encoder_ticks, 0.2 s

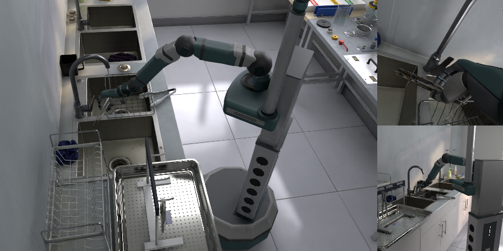R joints -20 76 68 -17 15, 755 278 54, 22 25 -94, 96 13 26, 19, tips 16 27 125, 24 60 126, 7 62 126. Torso joints 772. Base. Camera -214 1374 1376, 28 -65 -71, -89 -45 7
1820,2911,2821,1854,2221,19,16,27,125,24,60,126,7,62,126,772,0,0,2048

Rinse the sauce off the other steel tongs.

1822,2908,2833,1836,2209,4,16,31,124,24,58,125,7,60,125,772,0,0,2048
